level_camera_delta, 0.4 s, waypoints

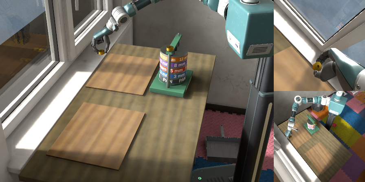R -186 918 1841, -1 100 0, -100 -1 2, 27, tips 15 24 124, 24 66 125, 6 65 125, -10 42 56, -22 41 51. Base. Camera 1052, 0 54 84, 100 0 0

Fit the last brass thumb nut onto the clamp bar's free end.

R500496500500500500485t502522494i499490497m499489496r500500500l500500500 B500500500
